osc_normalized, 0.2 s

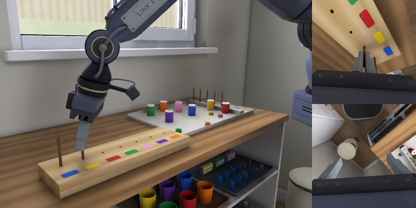R 377 -9 292, 0 0 -100, 0 100 0, 110. L 22 793 70, 2 26 -96, -100 7 0, 5. Base. Camera -527 665 289, 97 -8 -23, -8 -100 0

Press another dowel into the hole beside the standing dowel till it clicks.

[0.000, 0.000, 0.000, 0.000, 0.000, 0.000, -1.00, 0.000, 0.000, 0.000, 0.000, 0.000, 0.000, 0.61, 0.000, 0.000, 0.000]
